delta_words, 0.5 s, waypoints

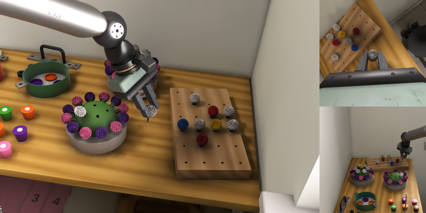R 0 556 690, 42 91 -6, -59 22 -77, 24. Camera 736, 3 62 78, 100 -4 0

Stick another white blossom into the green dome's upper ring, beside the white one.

R left 111 down 13 away 17 tipaway 10 cw 4 tipleft 6 close 3
